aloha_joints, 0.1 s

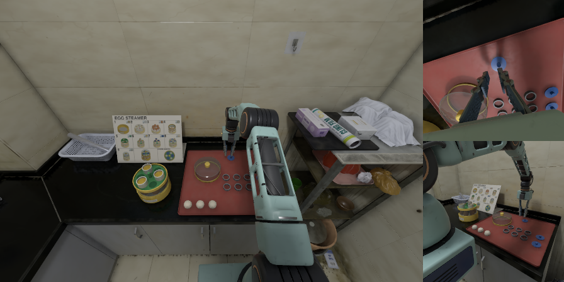R joints 3 67 7 55 -8 59 7, 688 8 72, -1 0 -100, -5 -100 0, 26. Torso joints 384. Base. Camera 5 133 763, 75 -2 -66, -2 -100 0
[0.046, 1.161, 0.129, 0.964, -0.138, 1.031, 0.127, 0.18, 0.384, 0.000, 0.000, 0.000]

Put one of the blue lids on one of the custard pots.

[0.069, 1.203, 0.134, 0.910, -0.144, 1.037, 0.076, 0.18, 0.384, 0.000, 0.000, 0.000]
